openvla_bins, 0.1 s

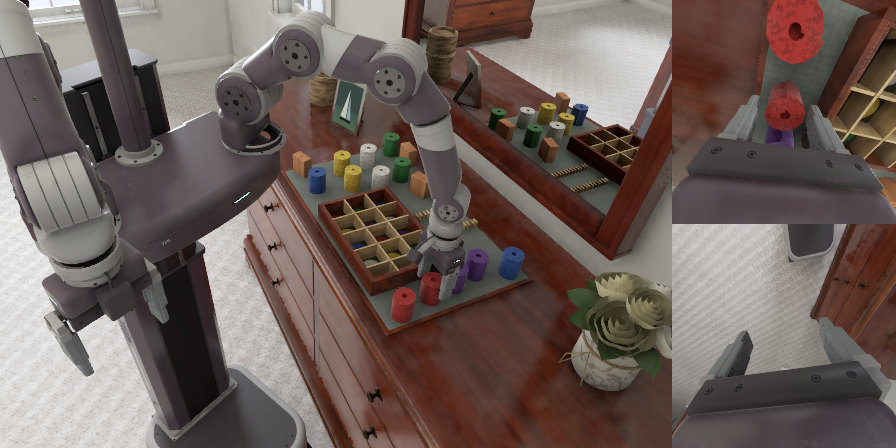R -265 138 622, -2 76 65, 65 -49 58, 94. L 217 127 1102, -2 76 65, -49 -58 66, 66. Base. Camera 877, 2 -76 -65

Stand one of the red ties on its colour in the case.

128 128 128 128 128 128 255 128 128 128 128 128 129 119 128 128 128
